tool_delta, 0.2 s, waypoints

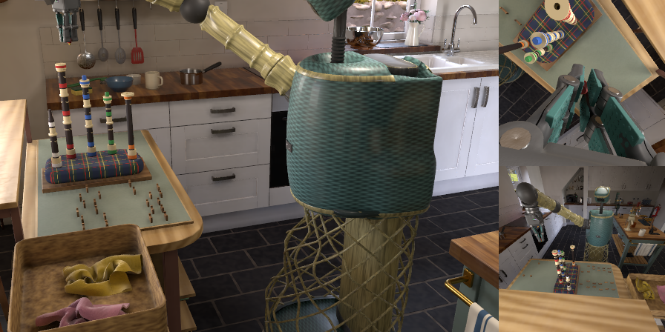R -612 259 1861, 0 100 1, -76 0 65, 8. Base. Camera 741, 0 36 93, 100 -1 0

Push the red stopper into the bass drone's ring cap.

R537454504500500501492 B500500500
